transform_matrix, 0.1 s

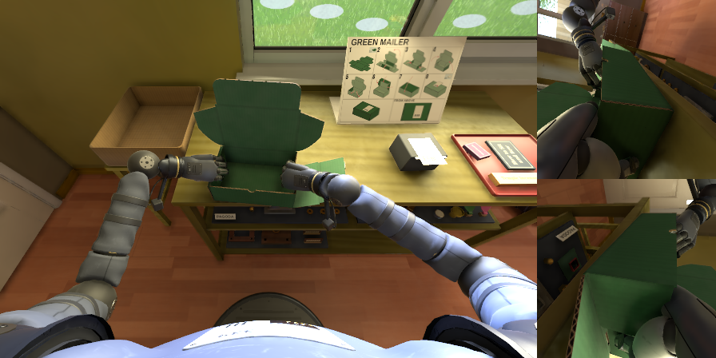R 533 -76 28, 76 -3 -65, 4 100 0, 0, tips 14 37 124, 21 49 125, 8 48 125, -12 47 121, -27 48 108. L 537 159 29, 57 -26 -78, 19 96 -18, 3, tips 14 -35 123, 22 -52 126, 5 -54 125, -12 -55 122, -27 -58 109. Base. Head 0 54. Camera 121 0 584, 58 0 -81, 0 -100 0
right matrix: -0.646 0.045 0.762 0.533 0.030 0.999 -0.033 -0.076 -0.763 0.002 -0.647 0.028; gripper: 0.000; thumb: 0.014 0.037 0.124; index: 0.021 0.049 0.125; middle: 0.008 0.048 0.125; ring: -0.012 0.047 0.121; little: -0.027 0.048 0.108
left matrix: -0.801 0.194 0.566 0.537 0.051 0.965 -0.259 0.159 -0.596 -0.179 -0.783 0.029; gripper: 0.003; thumb: 0.014 -0.035 0.123; index: 0.022 -0.052 0.126; middle: 0.005 -0.054 0.125; ring: -0.012 -0.055 0.122; little: -0.027 -0.058 0.109
base: 0.000 0.000 0.000
head: 0.001 0.950

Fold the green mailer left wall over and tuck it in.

right matrix: -0.630 0.044 0.775 0.533 0.025 0.999 -0.036 -0.075 -0.776 -0.003 -0.631 0.022; thumb: 0.018 0.060 0.114; index: 0.020 0.036 0.120; middle: 0.005 0.041 0.121; ring: -0.012 0.045 0.120; little: -0.027 0.048 0.109
left matrix: -0.800 0.194 0.568 0.538 0.048 0.964 -0.262 0.159 -0.598 -0.182 -0.781 0.027; gripper: 0.000; thumb: 0.017 -0.057 0.114; index: 0.020 -0.038 0.120; middle: 0.005 -0.047 0.122; ring: -0.012 -0.052 0.121; little: -0.026 -0.056 0.109
